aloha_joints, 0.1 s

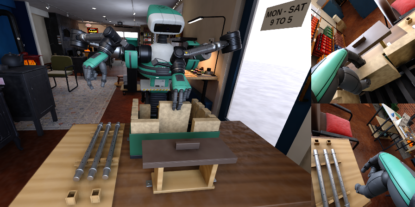R joints 143 72 -124 124 -111 94 -88, 460 -332 284, 1 0 -100, 70 -71 1, 20, tips 15 23 124, 15 71 126, 7 43 74, -10 40 66, -22 39 59. L joints 118 25 -109 107 67 -71 88, 515 -1 212, 0 0 -100, -100 0 0, 24, tips 15 -27 124, 24 -66 125, 7 -66 125, -10 -43 56, -22 -42 51. Torso joints 246. Base. Camera 1072 -157 455, -92 12 -38, 11 99 4
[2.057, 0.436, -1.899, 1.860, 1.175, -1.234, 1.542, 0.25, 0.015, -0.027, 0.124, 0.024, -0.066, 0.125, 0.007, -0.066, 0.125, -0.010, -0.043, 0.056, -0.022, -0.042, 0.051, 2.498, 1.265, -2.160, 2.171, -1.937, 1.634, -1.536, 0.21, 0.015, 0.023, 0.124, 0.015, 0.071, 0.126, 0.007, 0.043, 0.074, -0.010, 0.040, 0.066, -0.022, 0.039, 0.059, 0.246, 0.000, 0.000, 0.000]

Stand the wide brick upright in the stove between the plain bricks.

[2.057, 0.436, -1.898, 1.850, 1.178, -1.237, 1.539, 0.10, 0.018, -0.054, 0.114, 0.021, -0.051, 0.121, 0.006, -0.053, 0.119, -0.011, -0.042, 0.056, -0.022, -0.042, 0.051, 2.499, 1.267, -2.160, 2.173, -1.938, 1.635, -1.536, 0.21, 0.015, 0.023, 0.124, 0.015, 0.072, 0.125, 0.007, 0.044, 0.074, -0.010, 0.040, 0.065, -0.022, 0.039, 0.059, 0.246, 0.000, 0.000, -0.001]
